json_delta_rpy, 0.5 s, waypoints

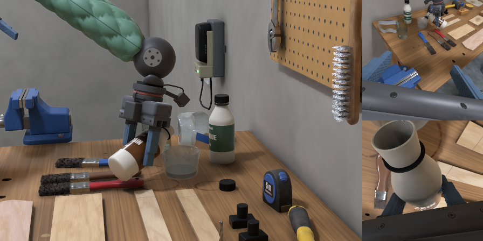R 628 -505 71, -26 7 -96, -26 -97 0, 58. L 742 18 280, 0 -89 -46, -99 6 -10, 110. Camera -315 -1192 454, 82 51 -26, 52 -86 -2

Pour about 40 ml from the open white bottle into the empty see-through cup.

{"right": {"position": {"x": 6.2, "y": -3.4, "z": 28.7}, "rotation": {"roll": -4.8, "pitch": -15.7, "yaw": -0.3}, "grip": 0.50}, "left": {"position": {"x": -0.3, "y": 0.2, "z": 0.2}, "rotation": {"roll": 0.1, "pitch": -0.1, "yaw": 0.0}}}
